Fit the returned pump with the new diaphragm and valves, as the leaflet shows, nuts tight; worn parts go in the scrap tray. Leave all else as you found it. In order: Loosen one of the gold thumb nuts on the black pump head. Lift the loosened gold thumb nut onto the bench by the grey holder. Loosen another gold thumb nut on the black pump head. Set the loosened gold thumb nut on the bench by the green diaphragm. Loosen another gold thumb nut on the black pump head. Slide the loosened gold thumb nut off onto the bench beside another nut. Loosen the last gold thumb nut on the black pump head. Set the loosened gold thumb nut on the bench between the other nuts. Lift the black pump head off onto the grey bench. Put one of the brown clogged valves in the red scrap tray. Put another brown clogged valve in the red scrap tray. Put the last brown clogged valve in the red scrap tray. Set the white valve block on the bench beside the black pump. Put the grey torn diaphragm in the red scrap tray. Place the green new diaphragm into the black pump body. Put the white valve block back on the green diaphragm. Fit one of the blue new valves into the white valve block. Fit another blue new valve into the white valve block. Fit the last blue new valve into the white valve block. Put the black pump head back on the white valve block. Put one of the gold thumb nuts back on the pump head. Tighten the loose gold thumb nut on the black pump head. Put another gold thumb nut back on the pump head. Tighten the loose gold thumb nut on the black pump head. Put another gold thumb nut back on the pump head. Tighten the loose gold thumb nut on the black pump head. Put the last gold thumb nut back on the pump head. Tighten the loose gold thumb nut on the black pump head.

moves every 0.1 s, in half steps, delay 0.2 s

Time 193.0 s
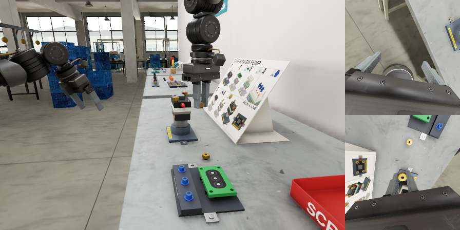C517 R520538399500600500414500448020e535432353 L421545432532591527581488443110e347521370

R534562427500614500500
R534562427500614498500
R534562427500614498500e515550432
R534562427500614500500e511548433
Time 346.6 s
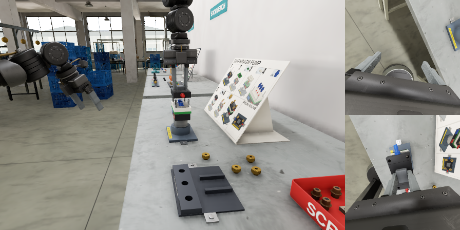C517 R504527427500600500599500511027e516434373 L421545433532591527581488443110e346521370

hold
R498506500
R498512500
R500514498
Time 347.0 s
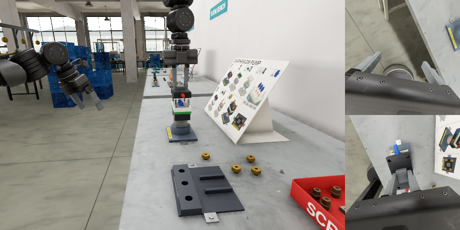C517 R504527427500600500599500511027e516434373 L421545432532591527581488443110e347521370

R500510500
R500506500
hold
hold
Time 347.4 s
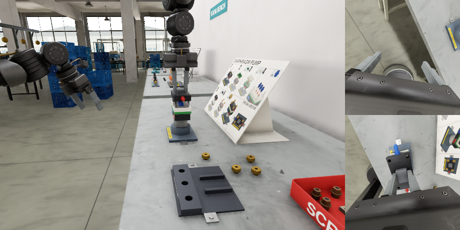C517 R504530427500600500599500511027e516436373 L421545432532591527581488443110e346521370

R500512498e497502504
R500524498e495510503
R500526500e493514503
R498518500
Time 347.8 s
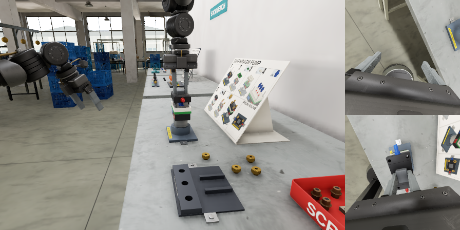C517 R504532427500600500599500511027e516436373 L421545432532591527581488443110e346521370

R500510500
R500506498500500500517
R500502500
hold
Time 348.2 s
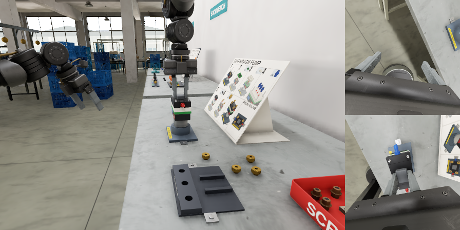C517 R504535427500600500599500511027e515439374 L421545432532591527581488443110e347521370

R500500500
hold
hold
R501476496500498500500
R504454491500492500500
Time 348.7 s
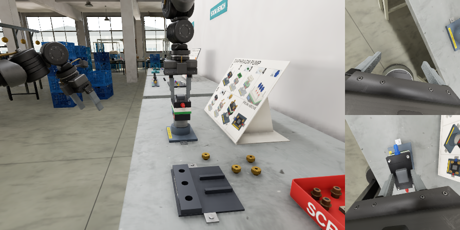C517 R504535427500600500599500511044e515439374 L421545432532591527581488443110e347521370

R512458468500470500500
R519482441500444500486
R528514416500422500500
R534540405500410500500e558496440
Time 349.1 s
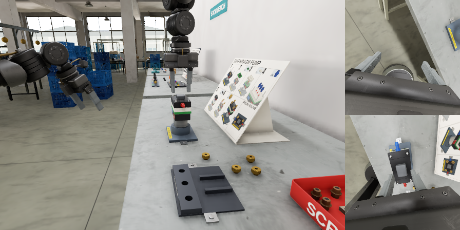C517 R505529424500600500598500520044e519434371 L421545432532591527581488443110e347521370

R535564403498408502500e547508444
R531574408498414502500e538520450
R526580413500418500500e534532449
R526582417500420500500e531548445
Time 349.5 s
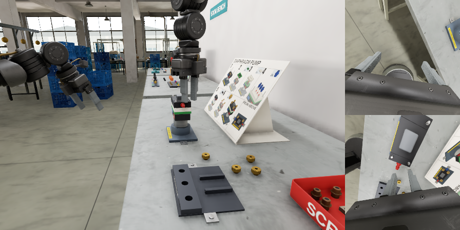C517 R511536406500600500569500572030e530433359 L421545432532591527581488443110e347521370

R525582419500422500500e528560440
R526576426500430500500e524560439
R521560441502444500500e518548448
R516542460500462500500e512536459
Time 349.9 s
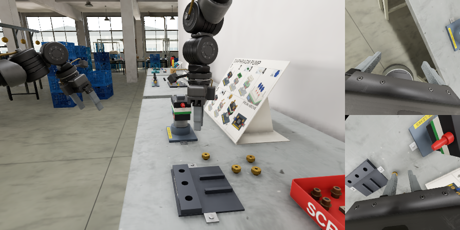C517 R517552389500600500520500598030e537442348 L421545432532591527581488443110e347521370

R508520481500480500500
hold
hold
R498500500500500500500
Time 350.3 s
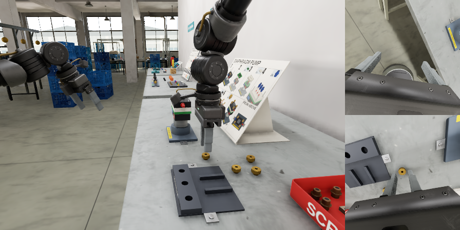C517 R520562380500600500490500600030e539450340 L421545432532591527581488443110e347521370

hold
R500512498
R500532498
R500540498
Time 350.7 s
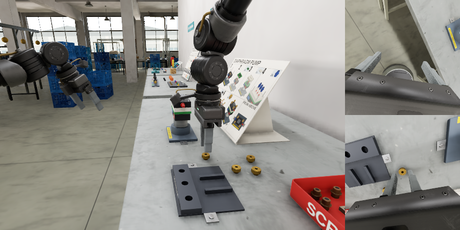C517 R520562380500600500489500599030e539450340 L421545432532591527581488443110e347521370

R500534500
R500520502
R500508500
hold
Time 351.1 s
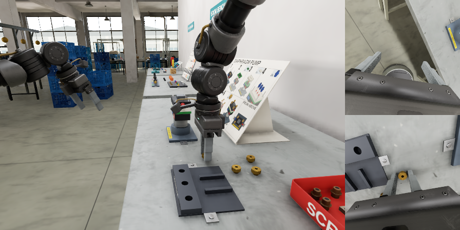C517 R520569380500600500490500599030e538454341 L421545432532591527581488443110e347521370

hold
R500500500500500500470
hold
hold
hold
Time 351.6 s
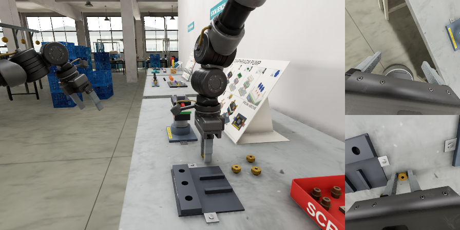C517 R520570380500600500490500599022e537455341 L421545432532591527581488443110e347521370

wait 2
R488482512500478500500
R472460527500454500500
R455434546500426498500e493456537
R441416556500404500500e484448554
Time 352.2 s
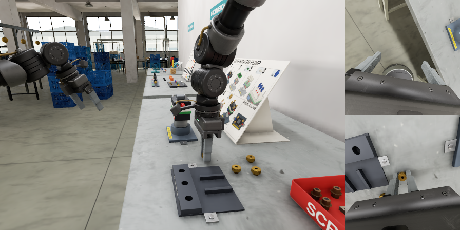C517 R520569380500600500485500599020e537455342 L421545432532591527581488443110e347521370

R435406563500392500500e478430563
R435404565500388500500e468420571
R436406567498386500500e458418573
R439408574498382500500e448414574
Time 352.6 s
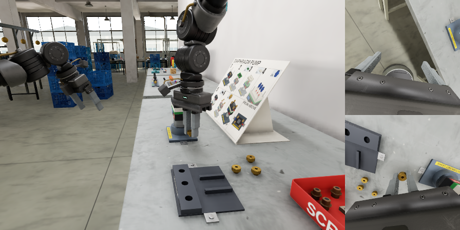C517 R509553391500600501430500571020e534443352 L421545432532591527581488443110e346521370

R448420580500380500500
R462434584500378500500
R480452594500376500500
R498470599500374500500
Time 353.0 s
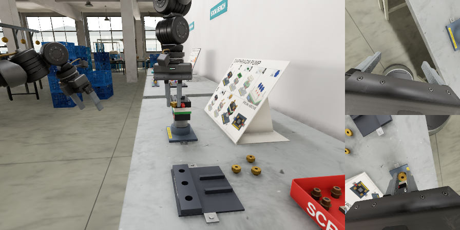C517 R497535406500600500400500496020e524427366 L421545432532591528581488443110e347522370

R511486604500376500500e418480560
R517498603502384500500
R515516580502412500500
R510532547502446500500e461544523
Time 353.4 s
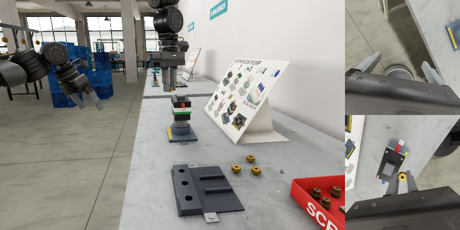C517 R495528425500600499438499421020e509420378 L421545432532591527581488443110e347521370

R507526520502474500500e486534510
Re498516502
R502502498500500498500 Le500500500
hold
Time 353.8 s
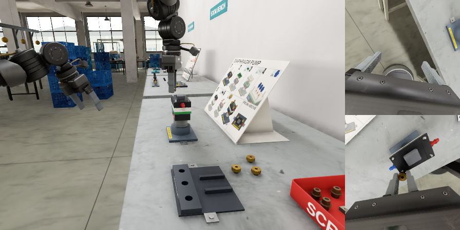C517 R497532437499600500480500402020e499426384 L420545433532591527581488443110e346521370

hold
hold
hold
hold
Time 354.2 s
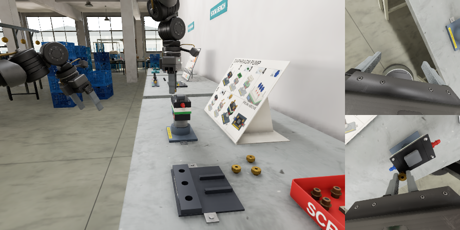C517 R497532437500600500480500402020e499426384 L421545432532591527581488443110e346521370

R501500496
R500502498
R500500500
hold
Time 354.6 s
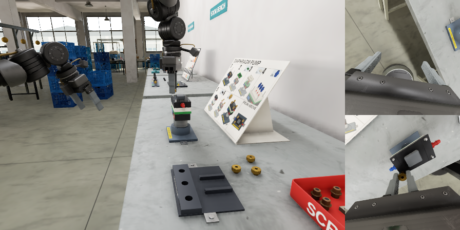C517 R497532437500600500480500402020e499426384 L421545432532591527581488443110e346521370

hold
R500508500
R500516500
hold
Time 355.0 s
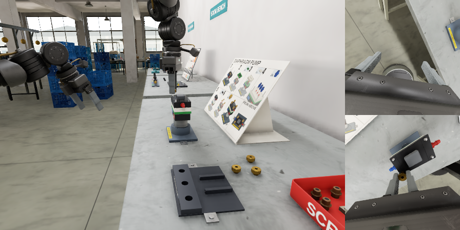C517 R497532437500600500480500402020e499426384 L421545432532591527581488443110e346521370

hold
hold
R500504500500548500500e514536490
R500504500500596500500
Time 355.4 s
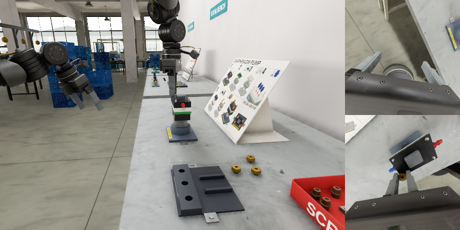C517 R497534437500600500479500402020e499428385 L421545432532591527581488443110e346521370

R500502500500622502500
R500502500500624502500
R500502500500624500500
R500502500500626500500
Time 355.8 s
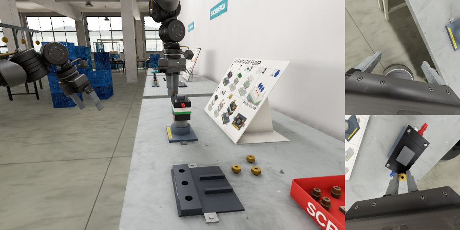C517 R497534437500600500433500426020e501434383 L421545432532591527581488443110e346521370

R500502500500626500500
R500502500500626500500
R500502500500626500500
R500502500500624500500e501514494
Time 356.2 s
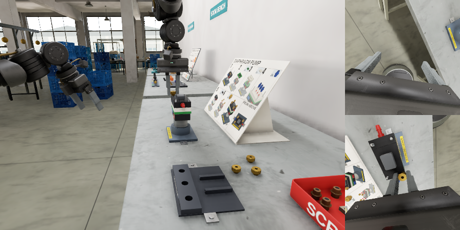C517 R497534437500600500400500504020e502440382 L421545432532591527581488443110e346521370

R500502500500626500500e501506494
R500502500500624500500e501502496
R500502500500624500500e501500496
R500502500500626500500e500498498
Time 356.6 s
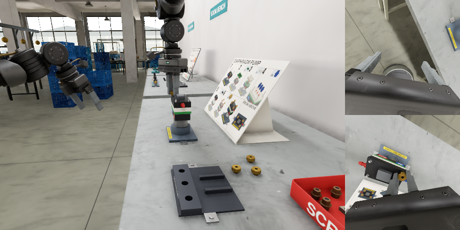C517 R497534437500600500439500580020e502443381 L421545432532591527581488443110e347521370

R500500500500626500500e500496502
R500500500500624500500
R500500500500624500500e500502498
R500500500500624500500e500498500
